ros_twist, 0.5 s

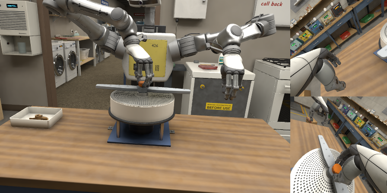R 551 5 1035, -1 0 -100, 80 60 0, 32, tips 14 26 134, 26 73 136, 7 74 136, -11 44 71. L 581 325 1016, 0 0 -100, -100 0 0, 58, tips 13 -14 134, 25 -88 136, 7 -88 136, -11 -43 71. Base. Camera 1382 57 1245, -95 -5 -31, -6 100 4

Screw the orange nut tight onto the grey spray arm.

right_twist: {linear: {x: 0.001, y: 0.000, z: -0.002}, angular: {x: 0.00, y: 0.00, z: -0.34}}
right_gripper: {position: 0.011}
right_thumb: {thumb_x: 0.004, thumb_y: 0.049, thumb_z: -0.017}
right_index: {index_x: -0.004, index_y: -0.026, index_z: -0.009}
right_middle: {middle_x: -0.002, middle_y: -0.024, middle_z: -0.011}
right_ring: {ring_x: 0.000, ring_y: 0.000, ring_z: -0.006}
left_twist: {linear: {x: 0.000, y: 0.000, z: 0.000}, angular: {x: 0.00, y: 0.00, z: 0.00}}
left_gripper: {position: 0.057}
left_thumb: {thumb_x: 0.000, thumb_y: 0.000, thumb_z: 0.000}
left_index: {index_x: 0.000, index_y: 0.000, index_z: 0.000}
left_middle: {middle_x: 0.000, middle_y: 0.000, middle_z: 0.000}
left_ring: {ring_x: 0.000, ring_y: 0.000, ring_z: 0.000}
cmd_vel: {linear: {x: 0.000, y: 0.000}, angular: {z: 0.000}}
